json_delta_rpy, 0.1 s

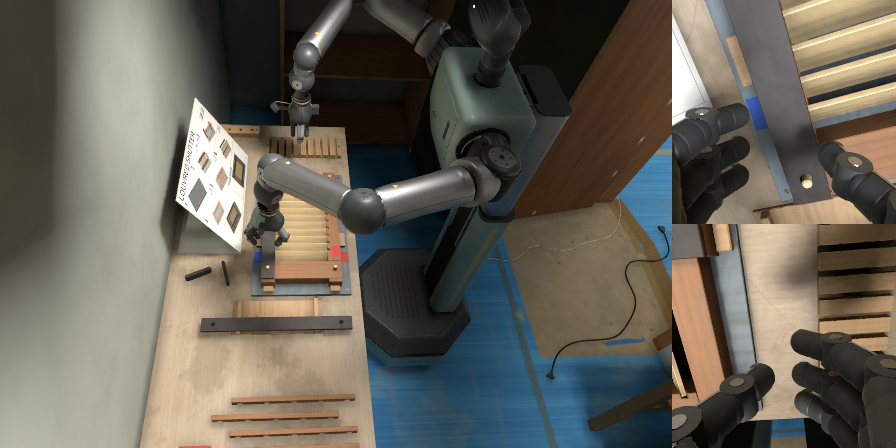R 508 -225 148, 0 0 -100, 0 -100 0, 11, tips 0 -15 145, 23 14 147, 0 13 146, -23 13 147. L 611 169 110, 4 -4 -100, -93 37 -5, 44, tips 0 32 145, 23 -31 147, 0 -30 147, -23 -31 147. Base. Camera 565 969 1289, -11 -58 -81, -99 7 9

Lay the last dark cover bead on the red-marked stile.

{"right": {"grip": 0.09}, "left": {"position": {"x": 0.8, "y": 19.1, "z": -0.9}, "rotation": {"roll": 0.1, "pitch": -0.2, "yaw": -5.6}}}
